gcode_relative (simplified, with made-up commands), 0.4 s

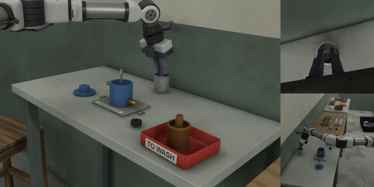R 927 274 940, 35 15 -93, 37 -93 -1, 16. Camera 435 -712 1241, 36 87 -34, 93 -37 4

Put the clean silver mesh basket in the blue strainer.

G91 G1 X-20.5 Y-10.2 Z66.3 A0.0 B0.0 C-0.5 S0.1
